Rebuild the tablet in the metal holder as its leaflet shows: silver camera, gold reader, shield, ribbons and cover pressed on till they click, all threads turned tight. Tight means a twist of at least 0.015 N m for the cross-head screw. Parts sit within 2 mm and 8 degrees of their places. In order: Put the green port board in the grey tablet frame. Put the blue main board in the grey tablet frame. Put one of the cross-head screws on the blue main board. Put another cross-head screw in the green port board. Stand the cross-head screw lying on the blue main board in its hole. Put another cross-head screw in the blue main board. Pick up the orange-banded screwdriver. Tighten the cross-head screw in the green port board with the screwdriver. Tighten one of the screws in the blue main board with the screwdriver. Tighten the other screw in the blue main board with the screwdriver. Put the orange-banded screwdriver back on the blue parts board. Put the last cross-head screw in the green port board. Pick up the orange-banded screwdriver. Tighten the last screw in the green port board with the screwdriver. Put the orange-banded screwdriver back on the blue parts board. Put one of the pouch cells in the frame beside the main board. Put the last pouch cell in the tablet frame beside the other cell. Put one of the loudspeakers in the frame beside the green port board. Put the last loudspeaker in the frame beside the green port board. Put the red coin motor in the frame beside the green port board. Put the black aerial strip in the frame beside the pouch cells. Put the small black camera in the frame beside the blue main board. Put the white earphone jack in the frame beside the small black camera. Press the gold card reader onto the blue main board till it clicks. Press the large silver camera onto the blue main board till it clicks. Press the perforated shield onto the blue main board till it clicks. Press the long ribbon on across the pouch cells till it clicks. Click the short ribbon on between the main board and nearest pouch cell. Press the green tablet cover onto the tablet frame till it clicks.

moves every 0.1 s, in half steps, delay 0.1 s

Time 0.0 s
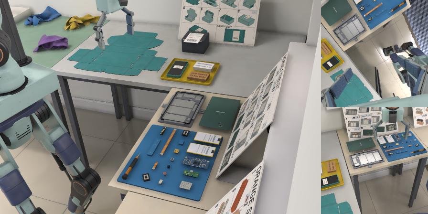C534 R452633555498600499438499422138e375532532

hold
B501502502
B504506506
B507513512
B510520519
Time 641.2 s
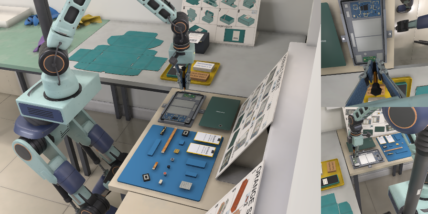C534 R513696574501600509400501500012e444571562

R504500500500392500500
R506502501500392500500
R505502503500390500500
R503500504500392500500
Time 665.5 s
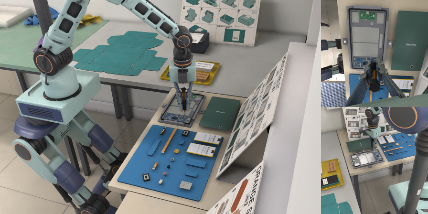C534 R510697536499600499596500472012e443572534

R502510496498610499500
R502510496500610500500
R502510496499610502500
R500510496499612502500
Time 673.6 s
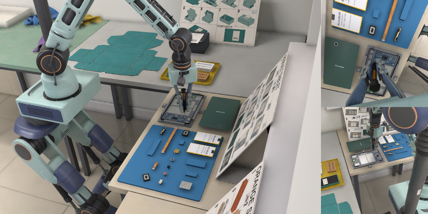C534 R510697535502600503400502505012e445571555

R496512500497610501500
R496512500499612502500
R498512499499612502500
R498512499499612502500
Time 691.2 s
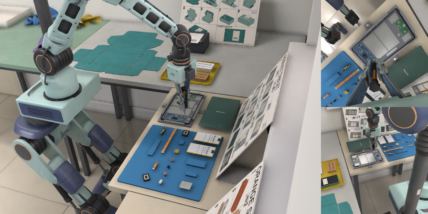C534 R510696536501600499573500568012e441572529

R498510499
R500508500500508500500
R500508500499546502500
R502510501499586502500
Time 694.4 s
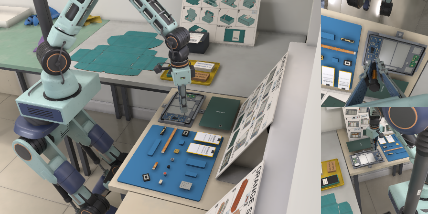C534 R509697536504600500488501599012e447575573

R498518499499502502500
R500504500498502504500
R501492503499500506500
R499490502
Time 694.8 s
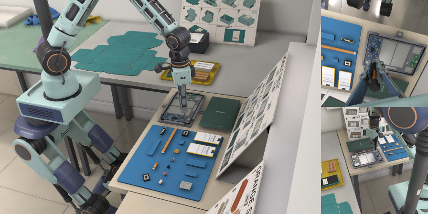C534 R509696536502600499488501599012e447576573

R500494500
hold
hold
R500500500500454500500
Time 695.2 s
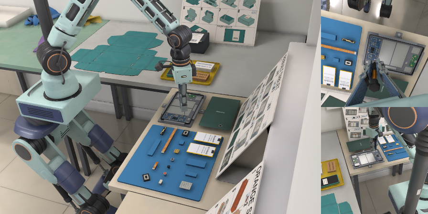C534 R509696536501600500488501599012e447576573

R499500497500408500500
R500498496500394500500
R501498498500392500500
R503500499500392500500e496490471
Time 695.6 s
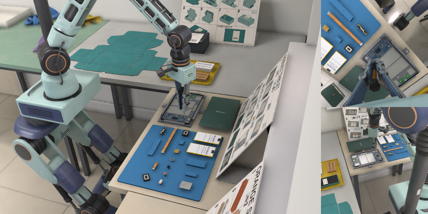C534 R509695535501600499423501564012e445573566

R503500499500392500500
R503500499500392500500
R503500499500390500500
R504500500500390500500
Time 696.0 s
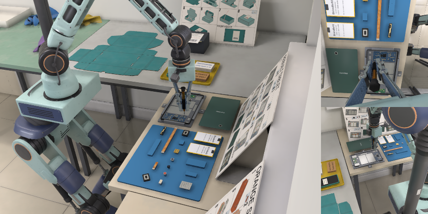C534 R510695535502600500401502487012e445571559

R504500502500390500500
R502500501500392500500
R502500501500392500500
R502500501502392501500
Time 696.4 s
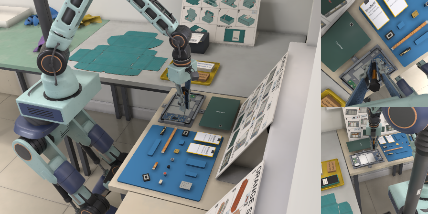C534 R511695535502600500443501418012e444570552

R501502503502390501500
R500502504500390500500
R502500505500398500500
R501500503500438500500
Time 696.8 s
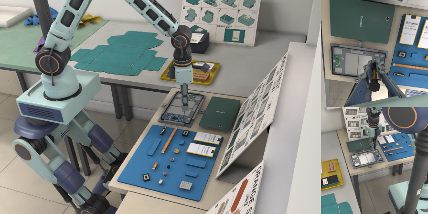C534 R511695536501600501521501402012e443570545

hold
R500500500500498500500
R500500500500500500500
hold
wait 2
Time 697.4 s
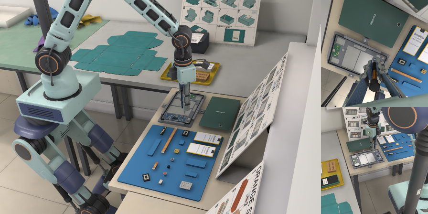C534 R511696536501600501530501405012e444570545

R500504500
R498508499
R498510499
R501508498498508499500
R501512498499548502500
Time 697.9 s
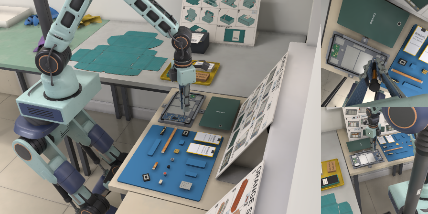C534 R511697536501600501529501404012e444570545

R502518496500592504500
R499518497500612504500
R499518497499616502500e513510537
R496518498499616502500
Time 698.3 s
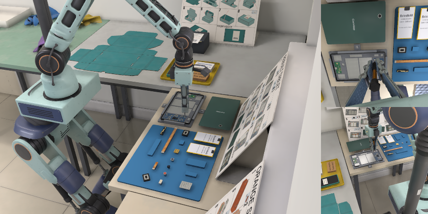C534 R511697535499600502463501407012e446572551

R496518498499608502500
R496518500499568502500
R497518501499524502500
hold
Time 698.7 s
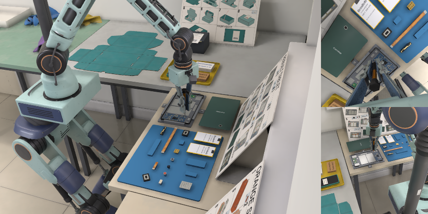C534 R511697535501600503416502445012e446572555

hold
R497504501496502498500
R497492501495502497500
R497490501
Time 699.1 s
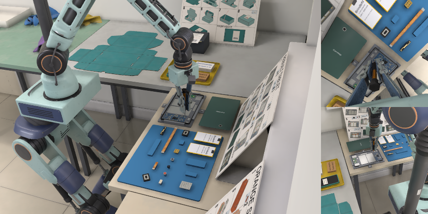C534 R511697535501600501416502447012e445571556

hold
R502498501
hold
R500500500500492500500
